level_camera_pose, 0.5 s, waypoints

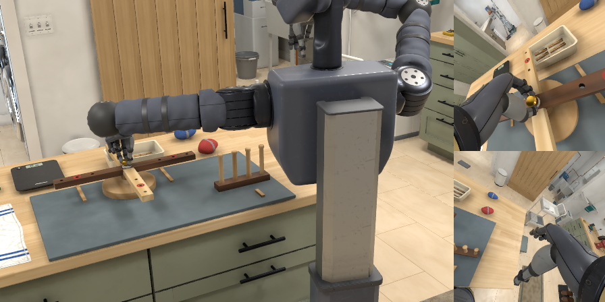R 203 418 1816, 0 100 0, -16 0 99, 96, tips 15 -12 123, 21 106 124, 4 106 125, -13 107 122, -28 104 102. L -371 755 1785, 0 100 -1, 58 -1 -82, 21, tips 16 -28 124, 24 -64 125, 6 -64 125, -10 -41 57, -22 -41 52. Base. Camera 1771, -2 38 92, 100 5 0
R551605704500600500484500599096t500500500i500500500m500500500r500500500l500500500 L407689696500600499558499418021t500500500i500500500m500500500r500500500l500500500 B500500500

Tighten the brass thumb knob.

R551604704 L407689696500600500496500400007t500485496i499507498m500508497r499498498l500499499
